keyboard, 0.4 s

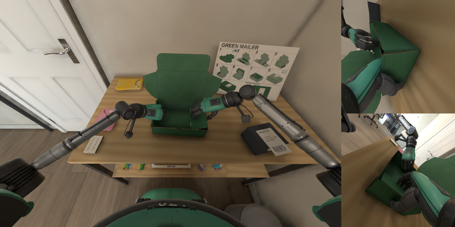R 152 454 344, -17 98 14, -98 -18 3, 55, tips 15 15 125, 21 85 125, 4 84 125, -12 79 122, -27 80 109. L -74 491 397, 0 73 69, -99 -10 11, 15, tips 14 -33 123, 20 -65 125, 4 -62 123, -12 -58 120, -27 -63 109. Base. Head 1 45. Camera 518, 0 77 63, 100 0 0

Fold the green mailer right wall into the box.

R> d2 f13 w13 i11 e3 l11 x13 thumb 0 7 -1 index 0 -6 0 middle 0 -5 0 ring 0 -3 0 little 0 -3 0 L> x15
